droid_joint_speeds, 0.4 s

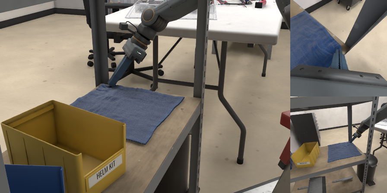R joints -47 21 100 35 33 123, 607 573 585, 12 58 -81, 98 -21 -1, 2. Torso joints 128. Camera -504 954 1039, 83 -38 -40, -42 -91 -1

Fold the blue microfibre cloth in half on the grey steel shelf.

[0.17, -0.11, 0.13, 0.11, 0.07, -0.24, 1.00, 0.000]
